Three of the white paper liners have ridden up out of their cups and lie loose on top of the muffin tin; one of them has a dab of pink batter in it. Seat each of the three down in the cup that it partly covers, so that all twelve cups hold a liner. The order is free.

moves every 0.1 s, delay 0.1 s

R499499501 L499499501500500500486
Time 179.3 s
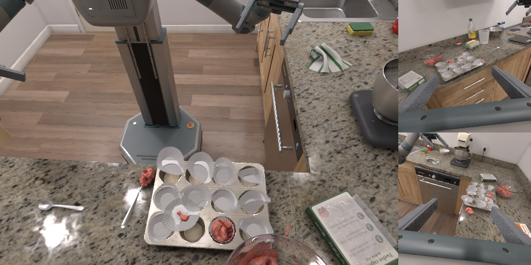C552 R385593354590544502505496400128e292611415 L537602417451533419414499551128e542645519

L492503490502499499500
L481510474506497497473
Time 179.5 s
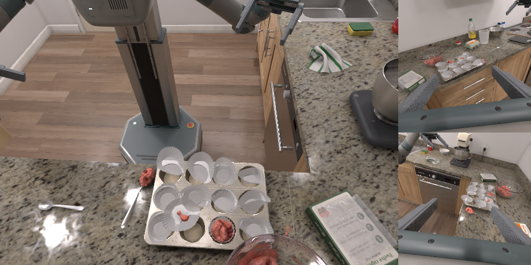C552 R385593354590544502505496400128e292611415 L537602416451533419414499551115e542645519

L470517459509496496500
L466520452511495495486
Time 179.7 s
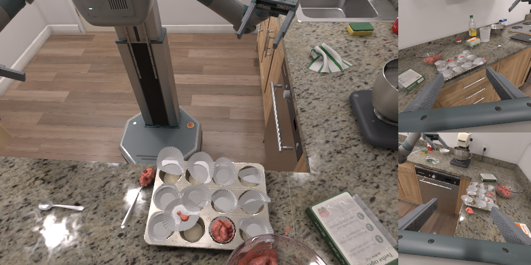C552 R385593354590544502505496400128e292611415 L533605411453537420413499550101e543644518

L465520451511495495500
L465519452511494495487
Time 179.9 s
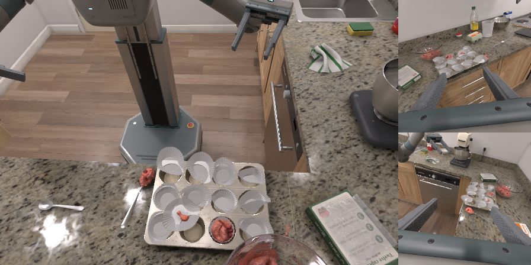C552 R385593354590544502505496400128e292611415 L527609402457544421412498547087e547641514

L465519453511494495500
L465519453511494495486
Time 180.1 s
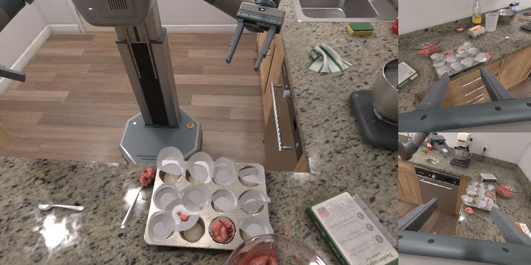C552 R385593354590544502505496400128e292611415 L521612393461551423410497544074e553637509

R499499502 L465520452511495495500
L465519451510495495487
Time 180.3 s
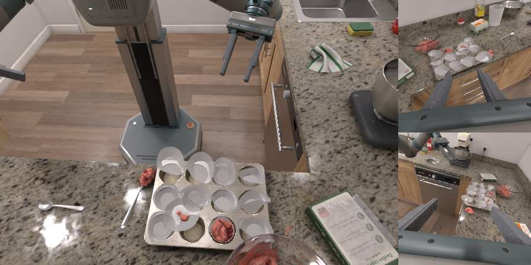C552 R385593354590544502505496400128e292611415 L515616385465557426409497541060e559632500

L469517457509495495500
L475514465508496496500
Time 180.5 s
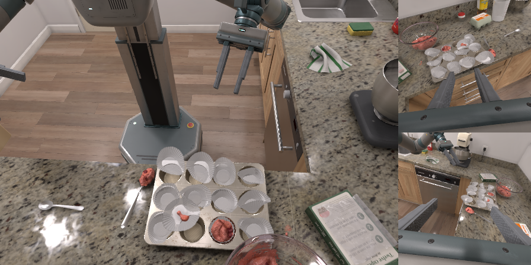C552 R385593354590544502505496400128e292611415 L507620374470564429407497537047e568619483

L479511473507497497500
L481509476506497498481
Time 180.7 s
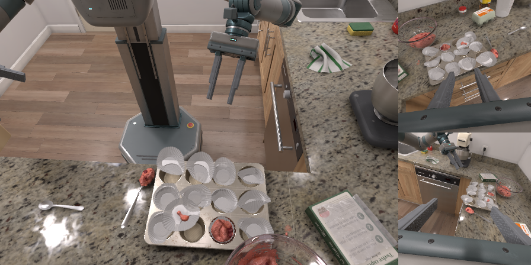C552 R385593354590544502505496400128e292611415 L504622369472567431407498536047e570615478

L484508479505497498500e511452460
L489507483505497497500e504468463
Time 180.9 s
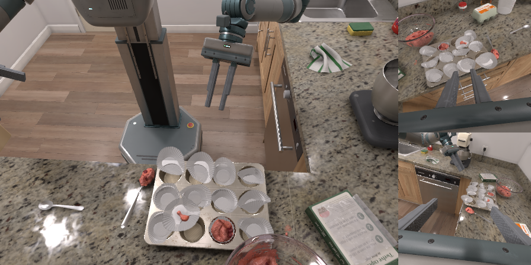C552 R385593354590544502505496400128e292611415 L500625364475570434406498533028e574602467

L491507486505497497500e494495464
L491506487506497498500e485521462
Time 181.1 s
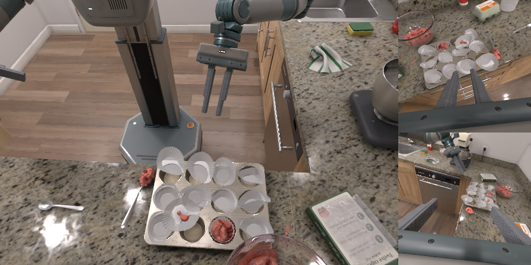C552 R385593354590544502505496400128e292611415 L499626361478573436405499532028e574599461

L490506487506497498500e479534460
L488510484506498498494e473540458
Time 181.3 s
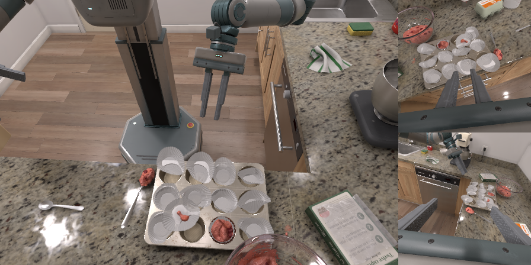C552 R385593354590544502505496400128e292611415 L498627360479575437405498530028e573601458

L483521477505498497500
L480535473505498497494
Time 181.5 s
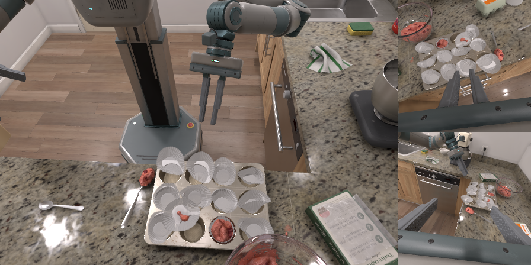C552 R385593354590544502505496400128e292611415 L495630355481578440404499529022e566611447

L484549477505497497500
L491549486504497498500
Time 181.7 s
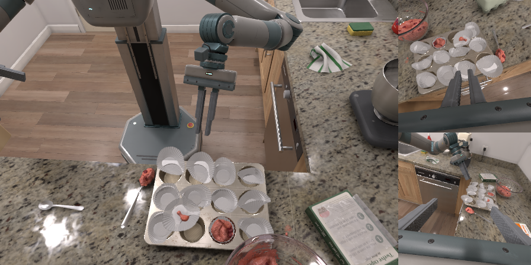C552 R385593354590544502505496400128e292611415 L492636351483580442404499528016e562615444

L497533495
hold
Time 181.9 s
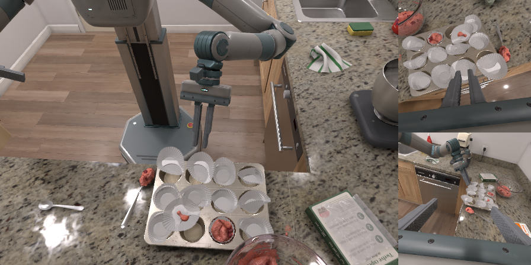C552 R385593354590544503505496400128e292611415 L491645348485582444403500526016e558621441

L500502501500500500500
hold
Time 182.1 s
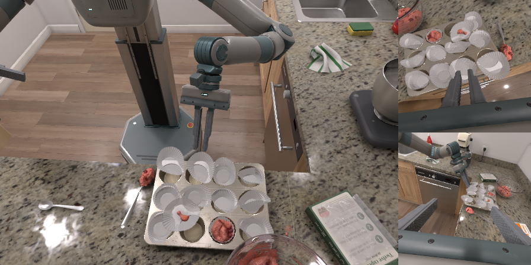C552 R385593354590544502505496400128e292611415 L491647348485582444403500526016e557622441

hold
L499512495501500499500
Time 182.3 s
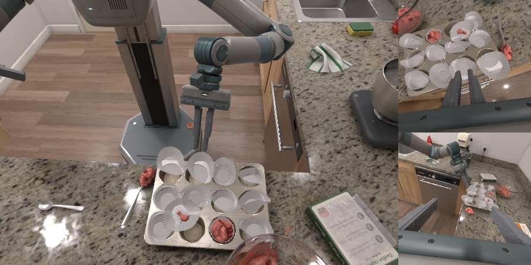C552 R385593354590544502505496400128e292611415 L491647348485582444403500526016e557622441

L498525489502500499500
L497535484503500499500
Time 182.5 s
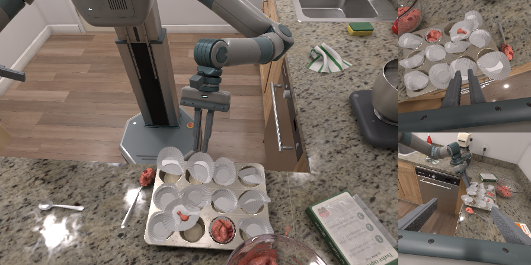C552 R385593354590544502505496400128e292611415 L491649347485582445403500526016e557623441

L496535482
L494525481
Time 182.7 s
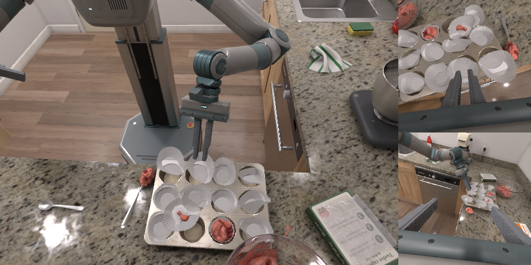C552 R385593354590544502505496400128e292611415 L490656344486583447403500526016e555626440

L491514481
L490504479
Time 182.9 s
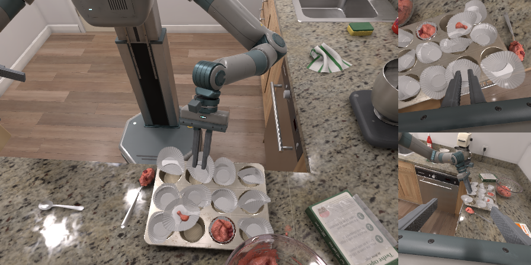C552 R385593354590544502505496400128e292611415 L489661340486584447403500526016e552629439

L490502481501500499500
L494507489506500498500
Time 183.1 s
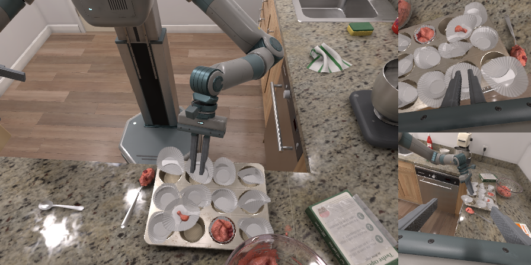C552 R385593354590544502505496400128e292611415 L487662336486584447403500526016e549630436

L499515499510500497500
L501520504509500498500
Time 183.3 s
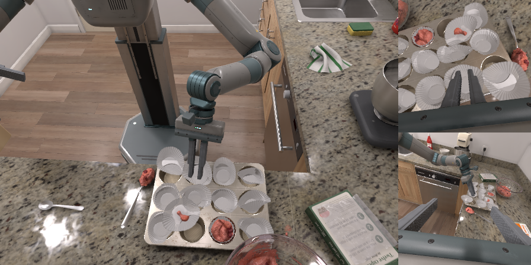C552 R385593354590544502505496400128e292611415 L486663334487586451403500526016e546631432

L501519504
L501512502
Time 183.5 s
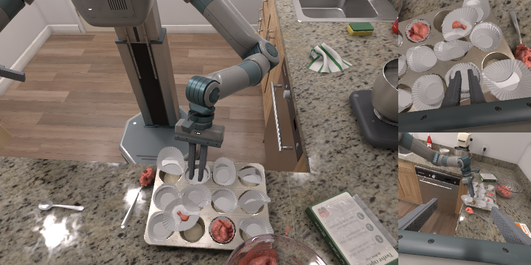C552 R385593354590544502505496400128e292611415 L487668335488589456403500526016e544632430

L501502502
L501484506
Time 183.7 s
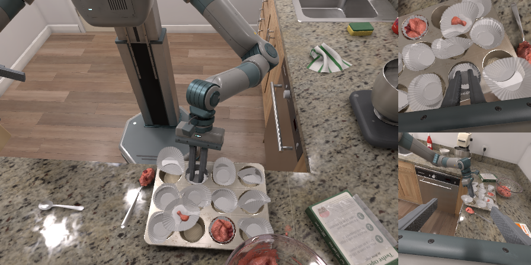C552 R385593354590544502505496400128e292611415 L487669335488589456403500526016e544632430

L501466510
L499454514
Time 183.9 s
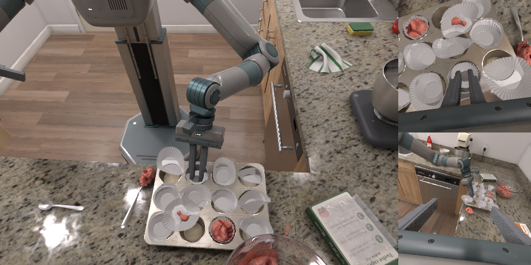C552 R385593354590544502505496400128e292611415 L487667336488589456403500526016e545631431

L494453517500501500500
L478463522497505501500
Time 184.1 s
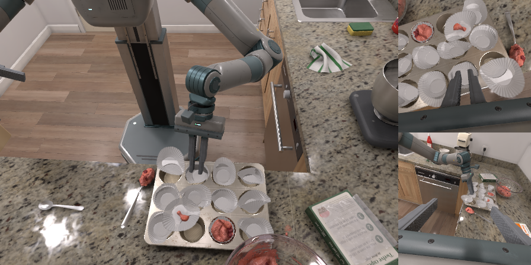C552 R385593354590544503505496400128e292611415 L486656339488589456403500526016e547627429

L463472526494510502500
L451482530492513503500
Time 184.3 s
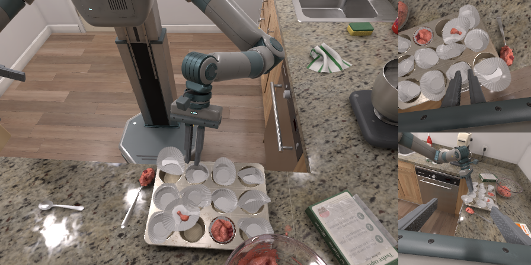C552 R385593354590544503505496400128e292611415 L483652342486588454404500529016e547626428

L449486530492513503500
L464491521494510502500
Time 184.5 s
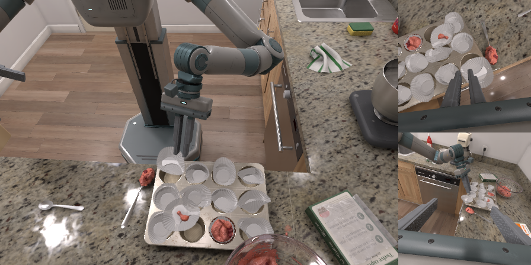C552 R385593354590544503505496400128e292611415 L472648349480584450408500538016e546628429

L481495511
hold
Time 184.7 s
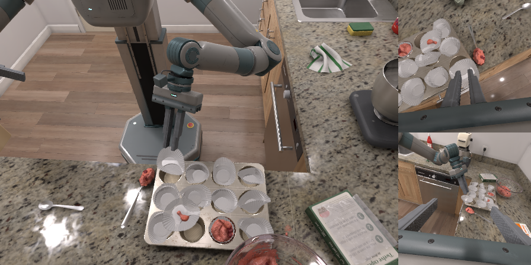C552 R385593354590544503505496400128e292611415 L468647351477583449409501542016e546629429

hold
hold
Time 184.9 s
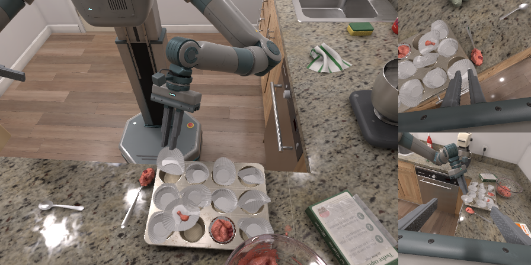C552 R385593354590544503505496400128e292611415 L467647351477583449410501543016e545629429

hold
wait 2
L500498502
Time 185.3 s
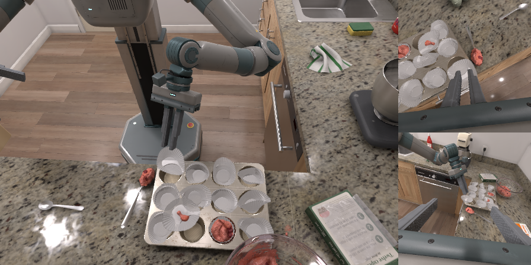C552 R385593354590544502505496400128e292611415 L467647351476583449410500543016e545629429

hold
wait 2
L497514495501500500500
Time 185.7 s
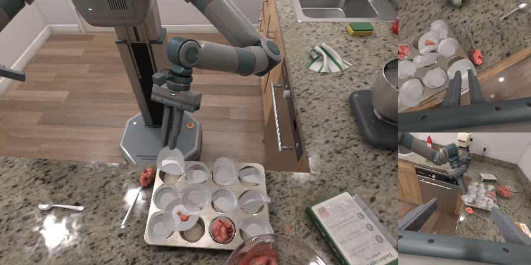C552 R385593354590544502505496400128e292611415 L467647351476583449410500543016e546629429

L494529489502500499500
L493538484503500499500
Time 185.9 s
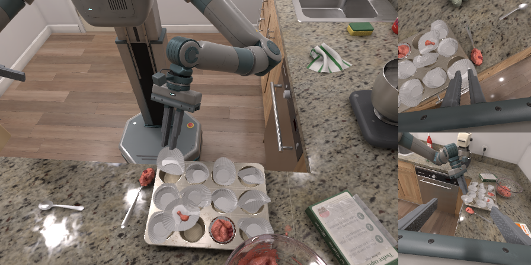C552 R385593354590544502505496400128e292611415 L467648351476583449410500543016e545629429

L495533481
L499521479
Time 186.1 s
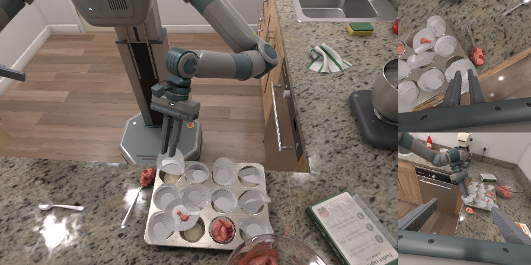C552 R385593354590544502505496400128e292611415 L466655348477584451410500543016e543632429

L504510477
L506502475
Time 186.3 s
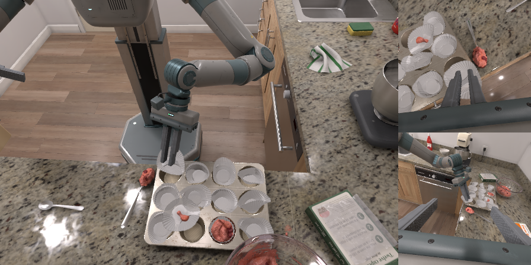C552 R385593354590544502505496400128e292611415 L465660344477585452410500543016e541634428

L506501476501500499500
L503505486504500498500
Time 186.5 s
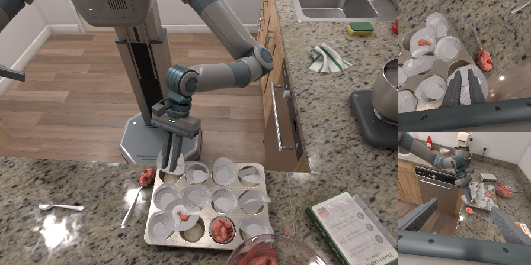C552 R385593354590544502505496400128e292611415 L467661339477585452410500543016e539634426

L500510497506500497500
L498513505506500497500
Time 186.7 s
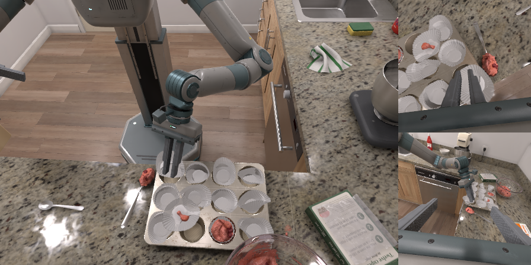C552 R385593354590544502505496400128e292611415 L467662336478586455410500543016e537633423

L498513505504500498500
L499513503
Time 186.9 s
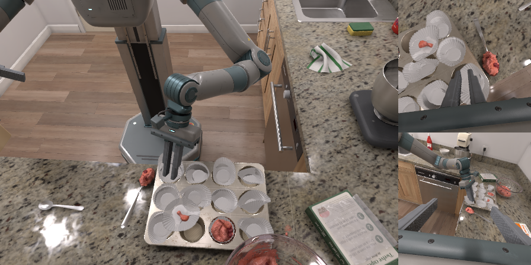C552 R385593354590544502505496400128e292611415 L467665337480588458410500543016e536633423

L500513502
L500508501
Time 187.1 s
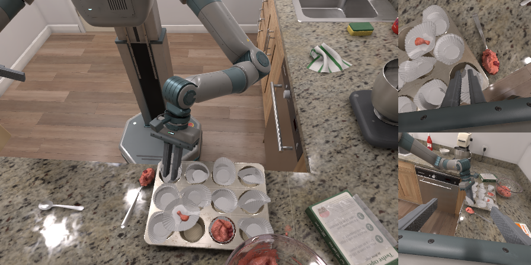C552 R385593354590544502505496400128e292611415 L467667337480589459410500543016e536634423

L500500502
L502482505
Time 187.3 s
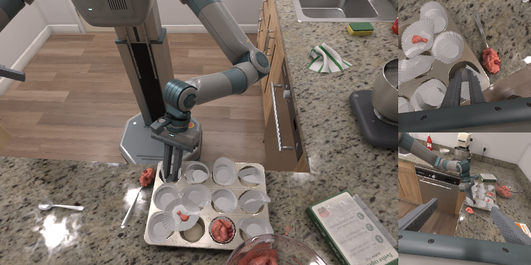C552 R385593354590544502505496400128e292611415 L467669337480589459410500543016e536635424

L503465508
L505454508500500499500
